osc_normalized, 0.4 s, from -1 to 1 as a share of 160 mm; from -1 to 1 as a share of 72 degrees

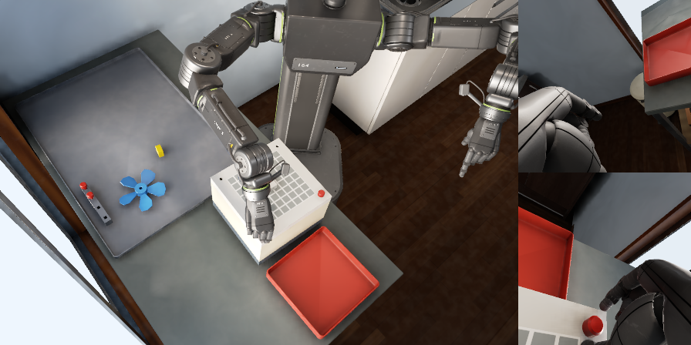R 683 -161 175, 0 0 -100, 97 26 0, 21, tips 13 16 104, 13 63 105, 5 37 62, -8 33 55, -18 32 50. L 502 321 290, 0 0 -100, -97 26 0, 61, tips 13 11 103, 13 -89 104, 5 -36 63, -8 -33 56, -18 -33 50. Base. Camera 1111 -197 1138, -53 1 -85, -5 100 5

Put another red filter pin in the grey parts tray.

[-0.012, 0.002, -0.029, 0.000, 0.000, 0.000, 0.86, 0.000, 0.068, 0.000, 0.000, -0.065, 0.000, 0.000, 0.000, 0.000, 0.000, 0.000, 0.000, 0.000, 0.000, 0.000, 0.000, 0.000, 0.000, 0.000, 0.000, 0.000, -0.51, 0.000, 0.000, 0.000, 0.000, 0.000, 0.000, 0.000, 0.000, 0.000, 0.000, 0.000, 0.000, 0.000, 0.000, 0.000, 0.000, 0.000, 0.000]
